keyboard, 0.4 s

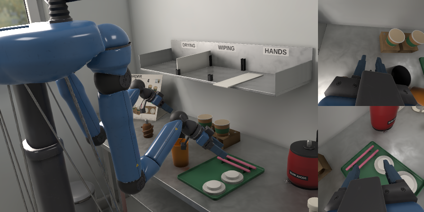R 197 613 1193, 73 68 1, 1 1 -100, 72. L -7 558 1611, 63 71 31, 44 0 -90, 31. Base. Camera 724, -3 31 95, 99 10 0

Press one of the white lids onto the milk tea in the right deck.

R> d1 f13 s39 e8
